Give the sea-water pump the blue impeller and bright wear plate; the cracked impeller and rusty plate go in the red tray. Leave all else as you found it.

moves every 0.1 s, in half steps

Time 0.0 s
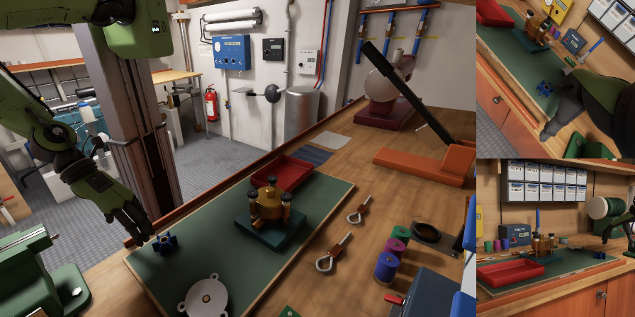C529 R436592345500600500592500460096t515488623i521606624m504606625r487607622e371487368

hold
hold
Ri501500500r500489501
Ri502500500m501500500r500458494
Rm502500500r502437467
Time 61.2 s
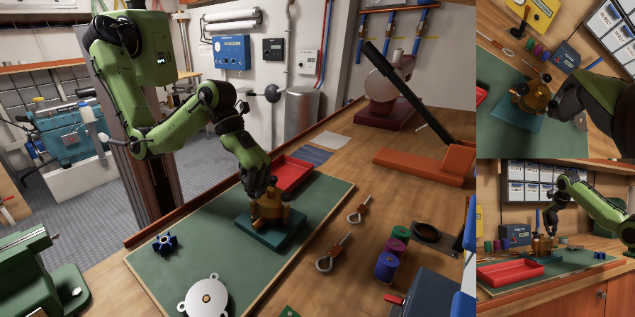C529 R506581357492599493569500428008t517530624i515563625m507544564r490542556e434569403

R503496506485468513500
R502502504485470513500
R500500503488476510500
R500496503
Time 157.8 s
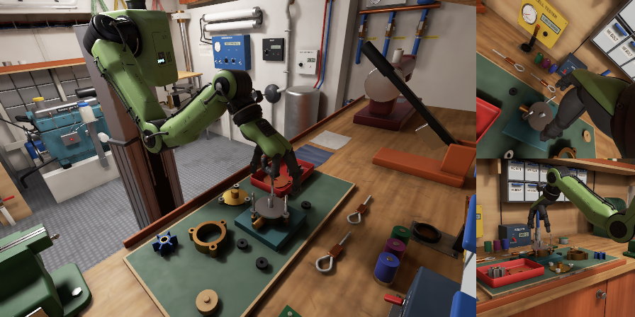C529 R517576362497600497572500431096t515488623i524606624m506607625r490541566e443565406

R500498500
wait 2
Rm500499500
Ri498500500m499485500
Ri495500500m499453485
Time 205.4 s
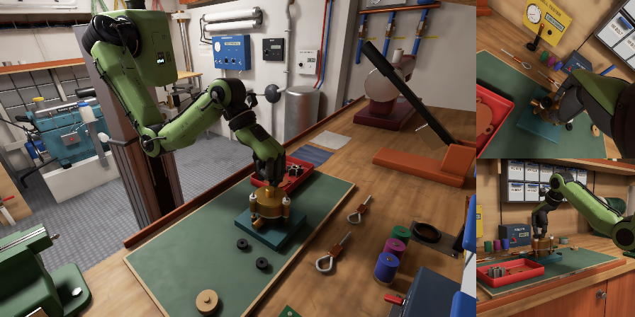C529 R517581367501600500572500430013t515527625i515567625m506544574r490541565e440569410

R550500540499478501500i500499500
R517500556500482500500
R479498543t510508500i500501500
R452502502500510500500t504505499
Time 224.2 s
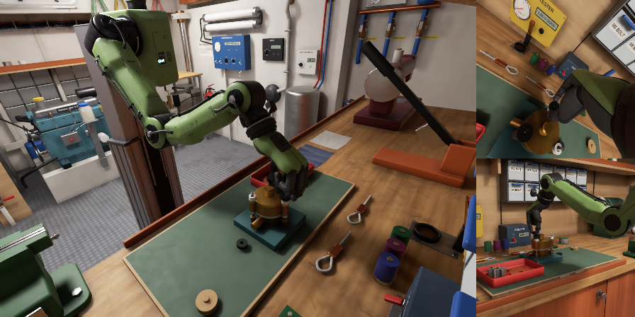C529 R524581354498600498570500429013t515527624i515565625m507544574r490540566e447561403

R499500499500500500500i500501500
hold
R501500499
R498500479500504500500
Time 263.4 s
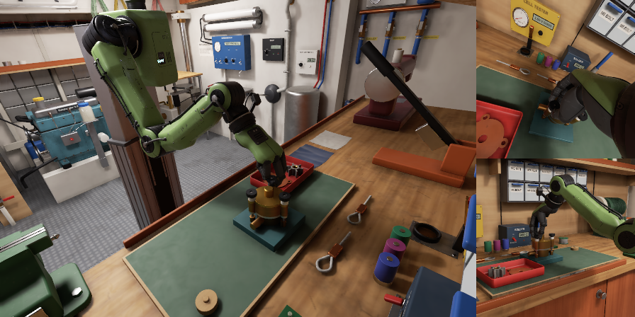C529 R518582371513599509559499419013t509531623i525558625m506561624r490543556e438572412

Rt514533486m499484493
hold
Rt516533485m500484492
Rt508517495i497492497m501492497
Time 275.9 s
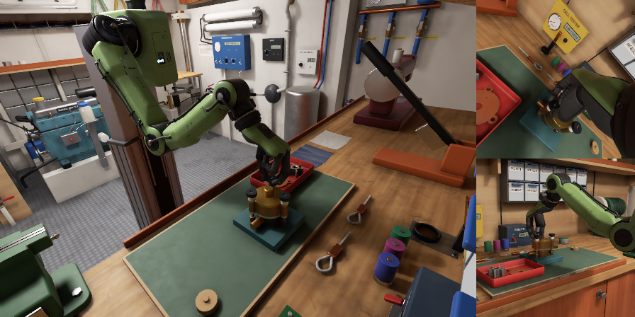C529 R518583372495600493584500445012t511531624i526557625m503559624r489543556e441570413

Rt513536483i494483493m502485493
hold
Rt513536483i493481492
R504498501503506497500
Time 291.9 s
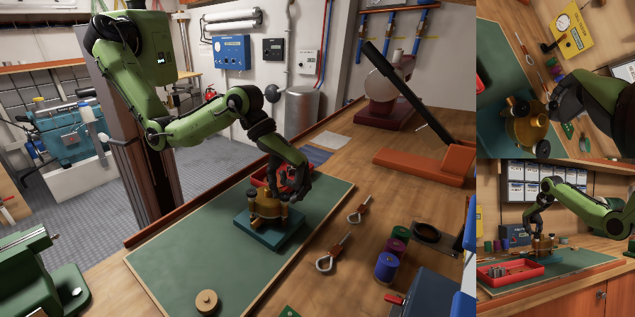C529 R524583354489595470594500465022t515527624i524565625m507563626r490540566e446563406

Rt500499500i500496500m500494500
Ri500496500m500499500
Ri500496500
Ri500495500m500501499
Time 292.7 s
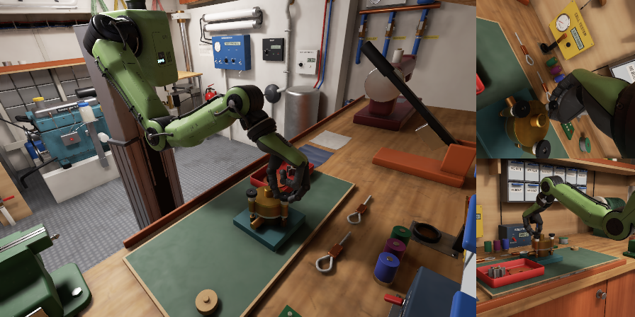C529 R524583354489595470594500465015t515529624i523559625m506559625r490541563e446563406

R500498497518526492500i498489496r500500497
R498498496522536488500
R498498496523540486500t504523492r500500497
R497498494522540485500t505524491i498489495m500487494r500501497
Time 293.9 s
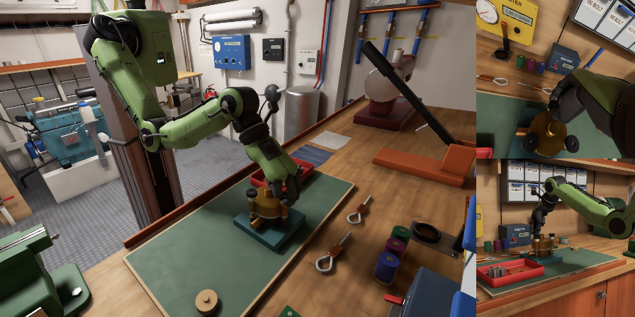C529 R523583353514599508548500412014t513530624i524559625m506559624r490543556e443563403

Rt505528489i497487495m499487494
Rt502512497i499495498m500494498
Rt500499500i500501500m500501500
Rt500498500i500502500m500501500
Rt500498500i500503500m500502500
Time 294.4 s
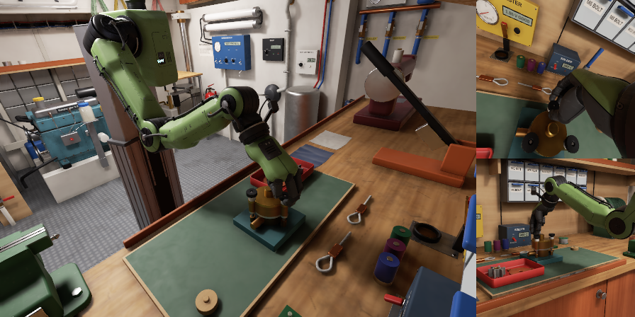C529 R523582353514599508548500412018t513527624i525560625m506561625r490543556e444563403

Rt501497500i500504500m500503500
Rt501496500i500506500m500507500r500499504
Rt502498500i499505500r500498506
Rt501501500r500498507
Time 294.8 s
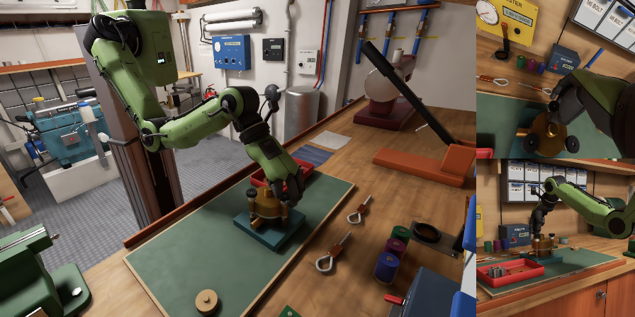C529 R523582353514599508548500412028t514524624i524566625m506567625r490542560e444563403

R501500501495486509500r500499505
R503500503487466520500r500499504
R504500504480454525500i500501500
R504502504477450525500r500500501
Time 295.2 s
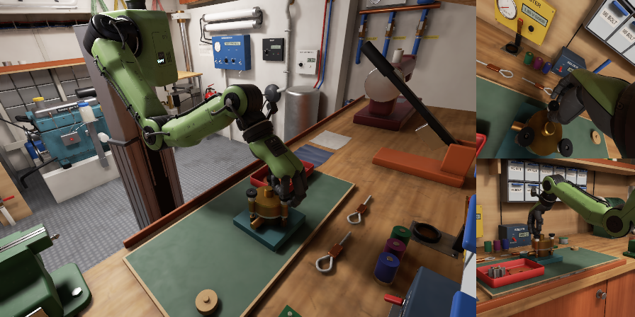C529 R523582353502600501565500424028t515525624i524568625m506568625r490540566e446562403

R503500506476450524500
R503498506473450521500
R502500507471450517500
R500502508471452517500
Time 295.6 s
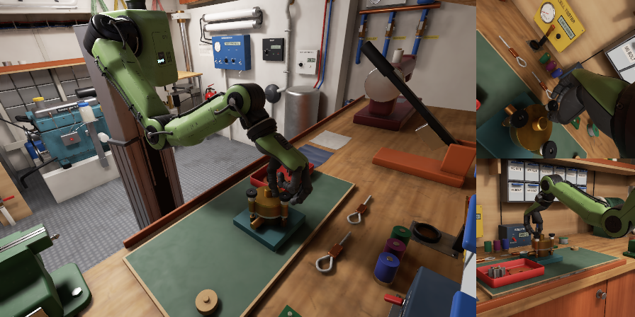C529 R523582354490597480588499452028t515525624i524568625m506568625r490540566e446562405

R502502507479468511500
hold
hold
R500500500500500500500
hold
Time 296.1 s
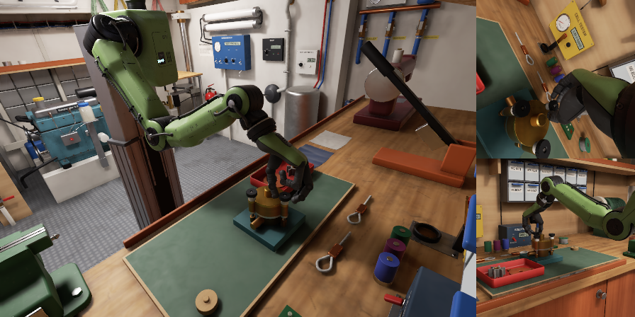C529 R523583354489595469594500465028t515525624i524568625m506568625r490540566e446563406

Rt500501500i500499500m500499500
Rt500504500i500497500m500496500
hold
Rt500504500i500497500m500496500
Rt500498500i500497500m500496500
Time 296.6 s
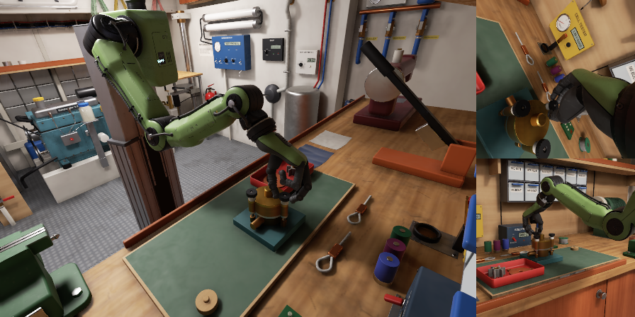C529 R523583354489595469594500465022t515528624i524565625m506564625r490540566e446564406

Ri500497500m500496500
Ri500497500m500496500
Ri500496500m500501500
hold
Rt501503500i499500500m500499500
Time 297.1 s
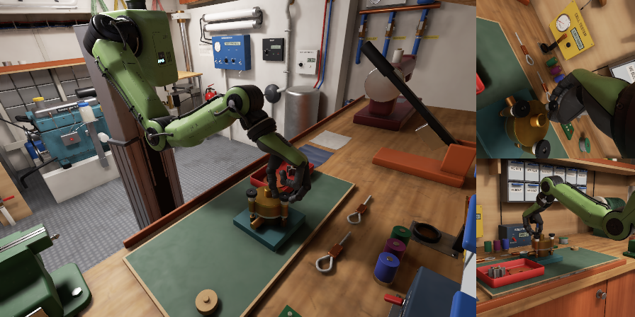C529 R524582354489595469594500465021t514526624i524561625m506562625r490540566e446563406

Rt502516496i499494498m500491497r500500498
Rt503528490i498488495m499486494r500500497
Rt502523492i498489496m499489495r500500497
R501498499508512497500t502523492i498489496m500488495r500500497
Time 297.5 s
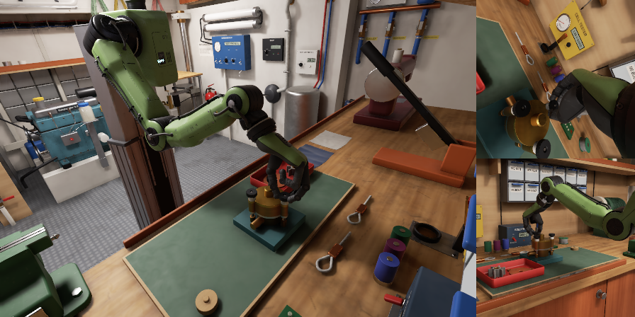C529 R523583354489595470594500465015t515530623i524560625m505560625r490540563e446564406

R501496496518528492500t503524492i498488496m500487495r500500497
R500496494522536488500t504523493i498489497m500488495r500500497
R498498496523540486500t505525491i498489496m499487494r500501497
R497498494522542485500t506529489i498488495m499486493r500501497
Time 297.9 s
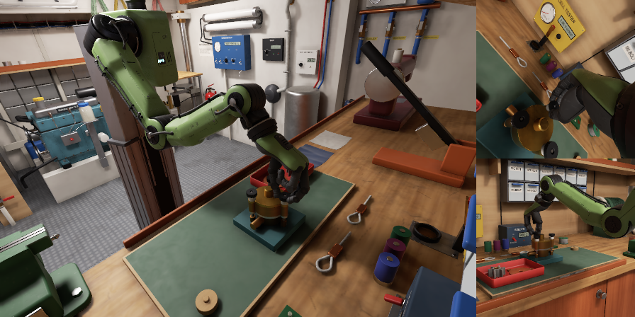C529 R524582354491599486583500445016t513529624i523559625m506560625r490541559e447562404

R497498494520542483500t507532487i498486494m499484492
R496498496519540482500t507533486m499484492r500501498
R496498496517540481500t508533486
R496498496517540478500r500501499
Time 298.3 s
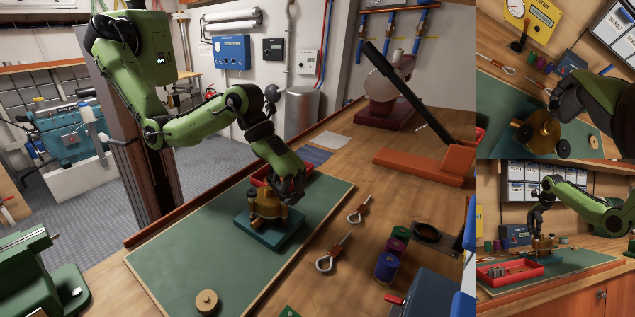C529 R523582354502600502564500423014t512530624i525558624m505560625r490542556e446562403

R494498497515538478500
R497500497511526485500
R499500499
hold
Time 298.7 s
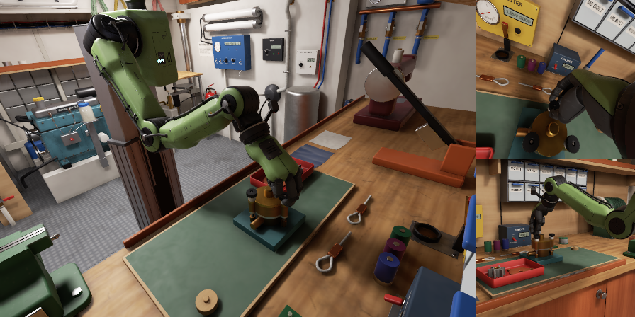C529 R523582353514599508549500413014t512530624i525558624m504559624r490543556e444563403

hold
Rt506521493i497492497m501490496
Rt501504499i500499499m500498499
Rt500499500i500501500m500501500
Rt500498500i500502500m499502500
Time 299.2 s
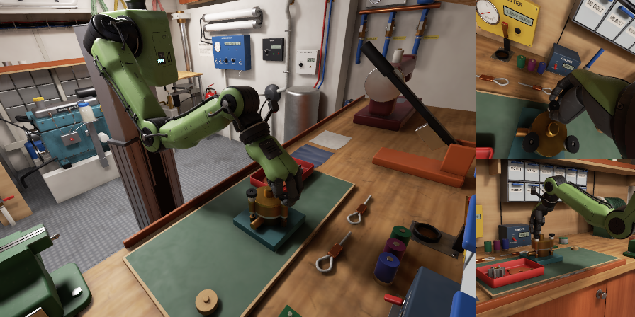C529 R523582353514599508549500413018t512527624i525560625m505561625r490543556e444563403

Rt500497500i500503500m499503500
Rt501496500i500506500m500505500r500499502
Rt502497500i500507500m501505500r500499505
Rt502500500r500498506
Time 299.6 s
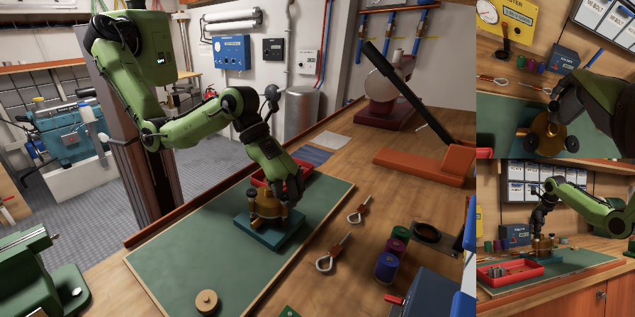C529 R523582353514599508548500413028t513524624i525567625m505567625r490541560e444563403

R500500500497494503500i499502501m501502501r500499506
R501500501491476513500t501501501m501501501r500499505
R504498504483460522500
R506498505479452527500t501500500
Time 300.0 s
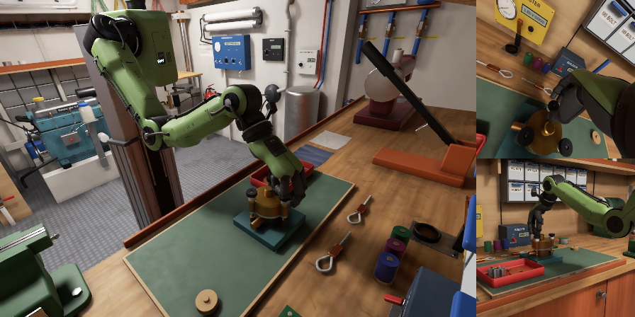C529 R523582353502600501565499424028t514525625i524568626m506568626r490540565e445562403

R504500504477450525500
R503500506474450522500
R502502507473450518500
R502502510471450517500
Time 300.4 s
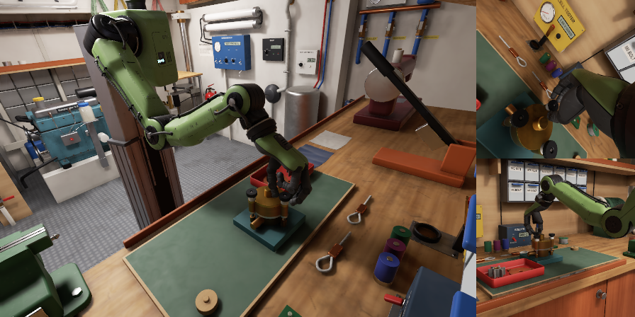C529 R523582354490597480588499452028t515525624i524568626m506568626r490540566e447562404

R502500507474458514500
R502500504485478508500
hold
R500500500500500500500
hold
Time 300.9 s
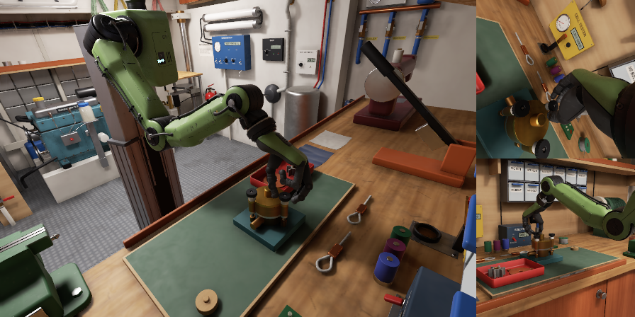C529 R523582354489595469594500466028t515525624i524568626m506568626r490540566e446563406

Rt500504501i500494500m500494500
hold
Rt500505500i500493500m500494500
Rt500501499i500493499m500494499
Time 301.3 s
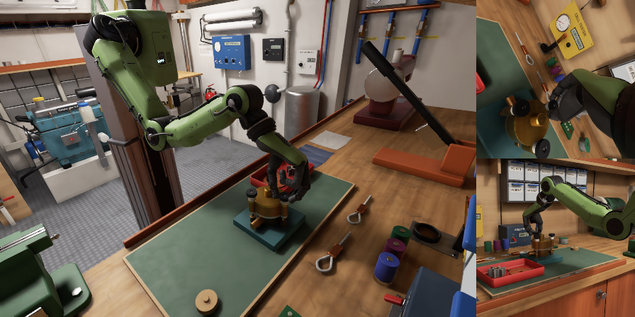C529 R523582354489595469594500465019t515528625i524562626m506562626r490540566e446563406

Ri500499499m500494499
Rt501513497i499494498m500495498
Rt503527492i498488496m500491495r500500498
Rt504532489i497485495m500488494r500500497
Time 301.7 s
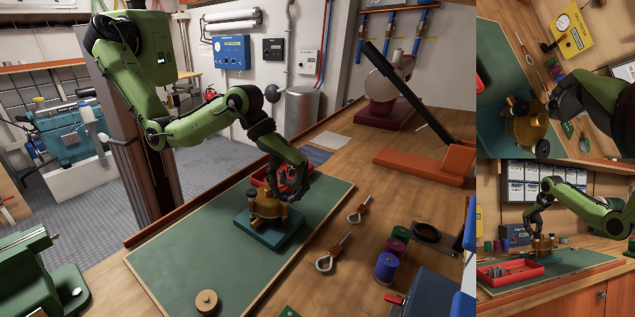C529 R523582354489595469594500465016t514529624i524561626m506560625r490540565e446563406

R500500500504506498500t503527490i497487495m499489494r500500497
R501500499514520494500i497486495r500500497
R501498496521532489500t504526490r500500497
R500498494522538488500t506528489i497486495m500488494r500500497
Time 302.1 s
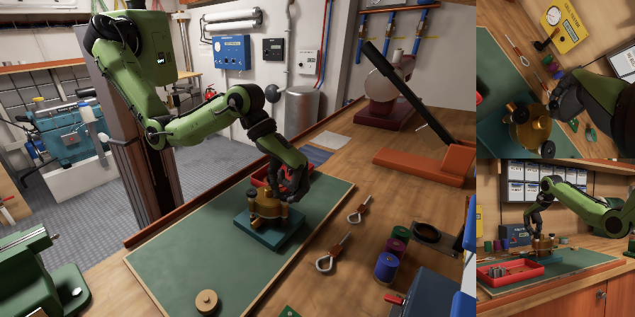C529 R523583354490598481587500451015t512530624i524560625m505560625r490540560e447562405

R500498494523540486500t508532487i497485494m500486493r500501497
R498498496522540485500t509535485i497484493m500484493r500501497
R498498496519542482500t511536484i497484493
R497498497519542479500i496484493r500501498
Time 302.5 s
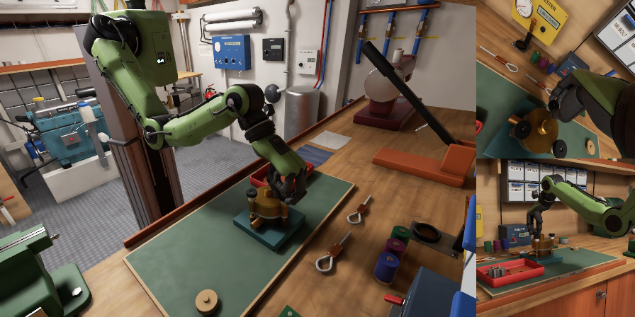C529 R523583353497600497572500430013t509531624i525559625m507560625r490541557e446561403

R497498497517540478500t513535484m498484492
R497498497516538479500
R497498497513532482500t516534485i496484493r500501500
R498498496508518488500
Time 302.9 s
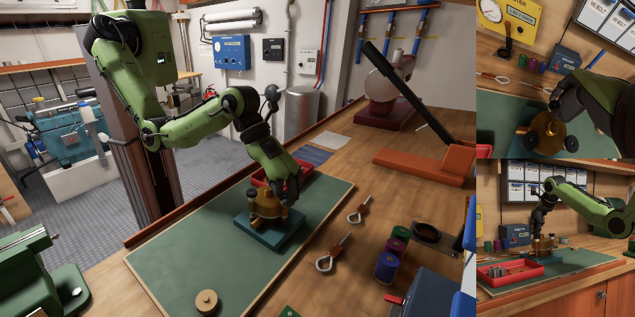C529 R523583354513599508549500413013t509532623i524559625m504560625r490542556e444563403

hold
hold
Rt513530488i497485494m502487494
Rt506513497i499494498m501494498
Rt499500500i500501500m499500500
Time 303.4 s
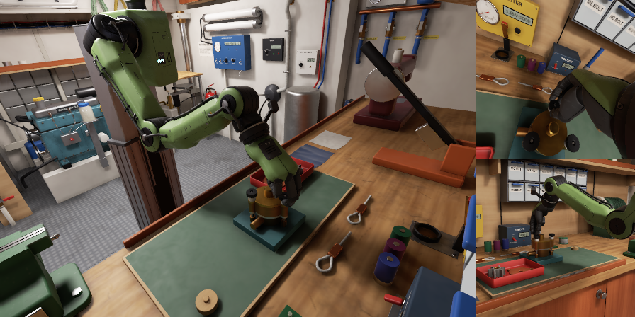C529 R523582353514599508548500412014t511531624i524559625m505560625r490543556e444563403

Rt499499500i500502500m498501500
R500500500500500500500t500498500i500503500m499503500
Rt501497499i500504500m500504500
Rt503496500i500506500m501506500r500499504
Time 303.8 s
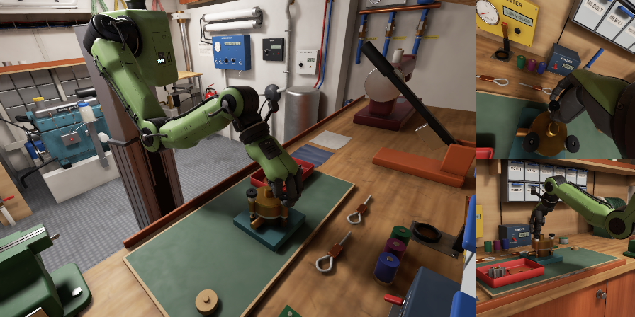C529 R523582353514599508548500412021t509527624i524563625m503563625r490543556e444563403

Rt504497500m502504500r500499505
Rt504499500i500503500m502503500r500499505
Rr500499505
Rt502501500m501501500r500499505
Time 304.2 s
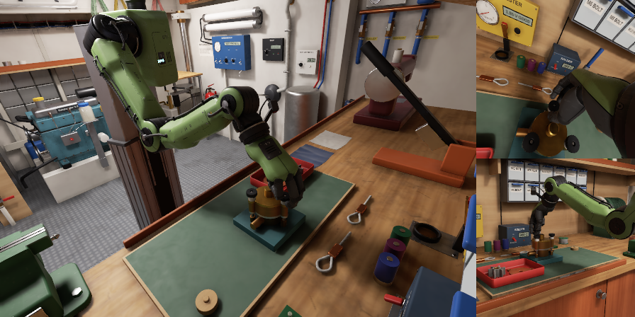C529 R523582353514599508548500412028t514525624i524567625m505568625r490541562e444563403

R501500501495486509500i500501500
R504500501487466520500
R506498503480454525500
R504500504477450525500
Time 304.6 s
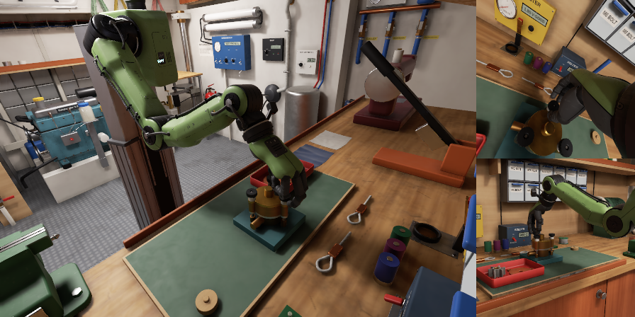C529 R523582353501600501565500424028t515525624i524568625m506568625r490541566e446561403

R503500506474450522500
R503500508473450521500
R502502510473450518500
R503500508471452517500
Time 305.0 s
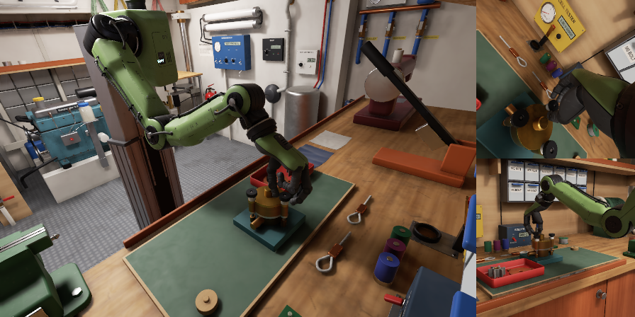C529 R523582354490597480588499452028t515525624i524568625m506568625r490541566e447562405

R502500504479468511500
hold
hold
Rt500501500i500498500m500498500
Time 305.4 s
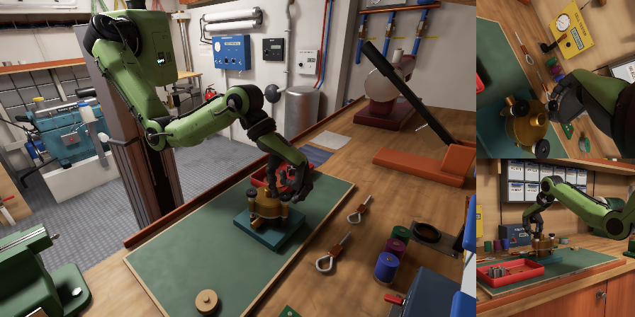C529 R523582354489595470594500465028t515525624i524568625m506568625r490541566e446563406

Rt500504500i500495500m500496500
hold
Rt500504500i499495500m500496500
Rt500498500i499495500m500496500
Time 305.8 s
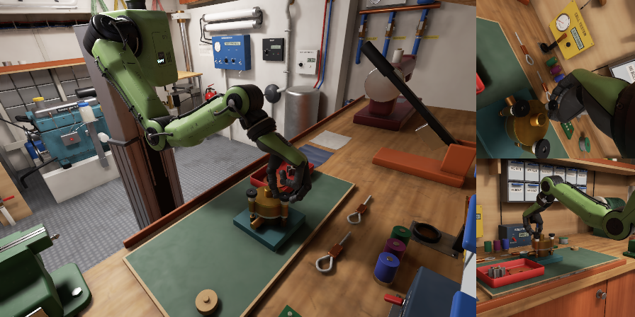C529 R523582354489595470594500465020t515528624i524563626m506563625r490541566e446563406

Ri500495500m500496500
Ri500500499m500496500
Rm500496500
Rt500504500i499497500m500499500
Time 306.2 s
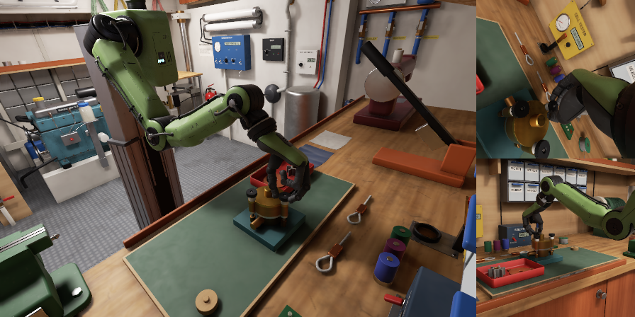C529 R524582354489595470594500465020t515525624i524562625m506560626r490541566e446563406

R499500501t501516496i499491498m500494497r500500498
Rt502519495i498489497m500492496r500500497
R499502501501504499500t502519494i498489496m500491495r500500497
R500500503506510497500t503522493i498488496m499490495r500500497
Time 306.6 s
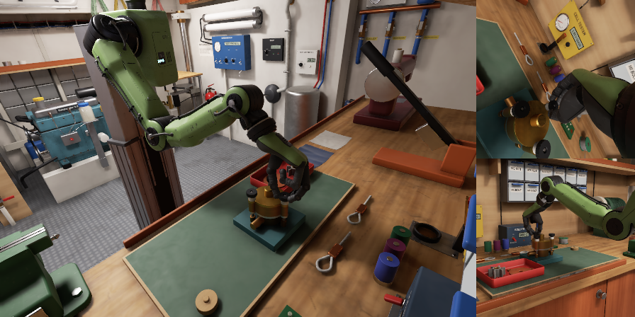C529 R524582354489595471593499464016t514529624i524560625m506560625r490541563e446563406

R501500501508512497500t503525491i498486495m499488494r500500497
R500500500508514497500t505528489i497485494m499486493r500500497
R500500500508514497500t506532487i497484494m500485493r500501497
R500500500508514497500t507533486i497483493m500484492r500501497
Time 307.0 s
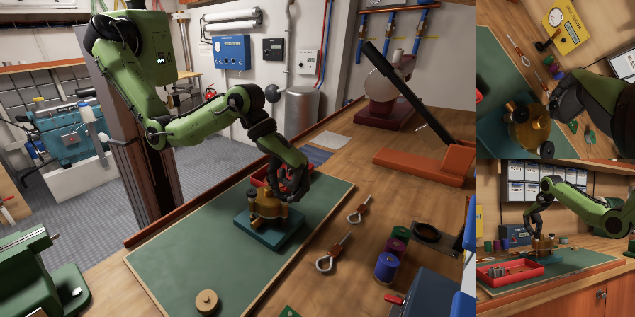C529 R524582354489597478589500455015t512529624i524558625m506559625r490541559e447562405

R499500499510514495500r500501497
R499500499510516495500r500501498
R500500500510514495500
R500500500508514497500
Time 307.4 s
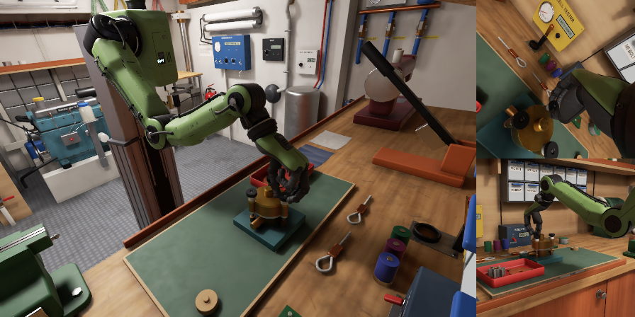C529 R524582354491598485584500446014t511529624i525557625m507560625r490542556e447562404

R499500499508514494500t510533485r500501499
R499500499508516494500
R500500500508516494500
R500500500508514494500
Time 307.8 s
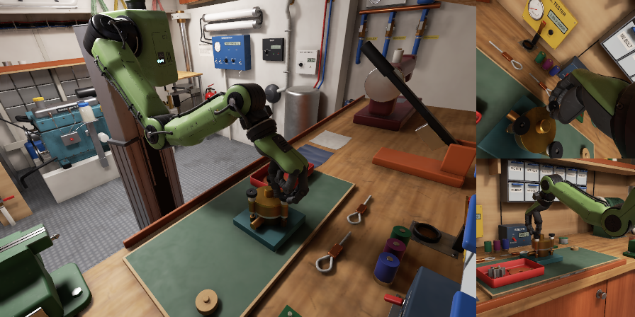C529 R524582354494599492578500437014t511529623i525557625m507560625r490543555e447561404

R500500500506510497500t512533486
hold
Rt514534485
hold
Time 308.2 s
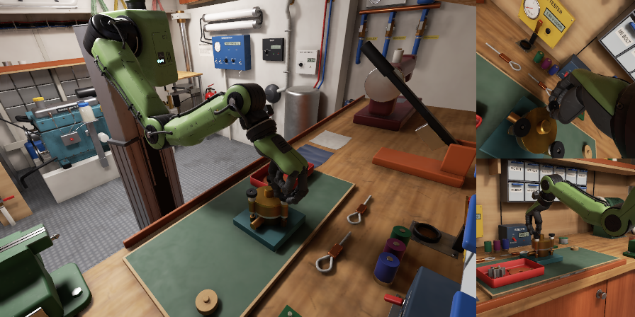C529 R524582354495600493576500435014t511529623i525557625m507560625r490543555e447561404

hold
R499500501503506497500
R500500500505512494500
R499500499508516494500t514534485i495484493
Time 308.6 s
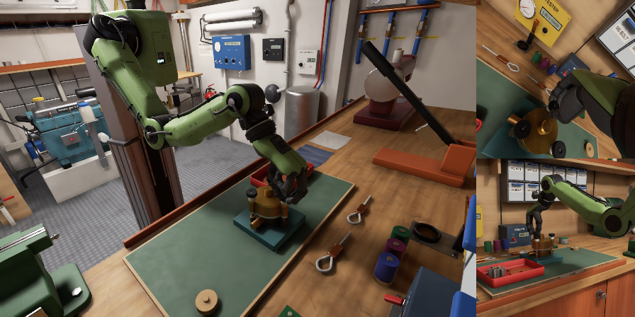C529 R524582353497600496573500431014t512529624i525557625m507560625r490543555e447561404

R499500499508516494500
R499500499507516493500
R499500501507516493500
R499500501507516493500
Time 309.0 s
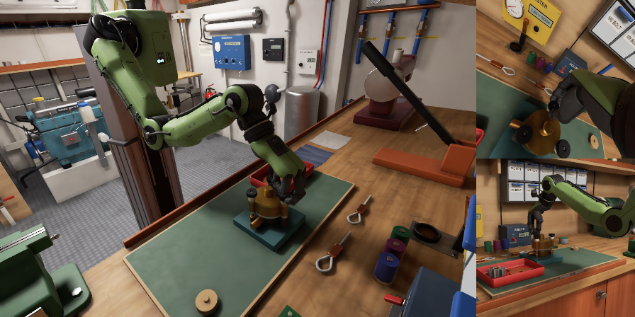C529 R523582353501600500566500425015t513529624i522559625m507560624r490543555e446561403

R499500501507516493500t514534484i498481491
R499500501507514493500
R499500501507514493500
R499500501505514491500
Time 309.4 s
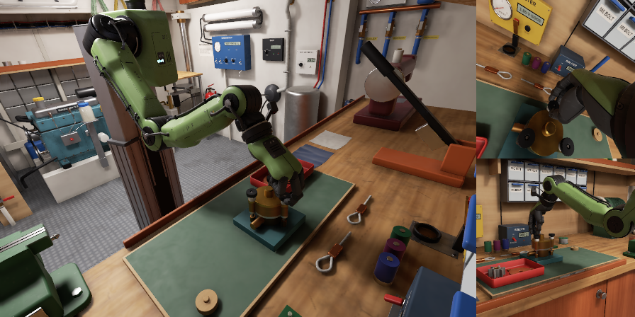C529 R523582353507600505557500418014t513529623i526558625m507560624r490543555e445562403

R500500500505516491500t515534484
R500500500505516491500
R500500500505514491500
R501500501504510493500
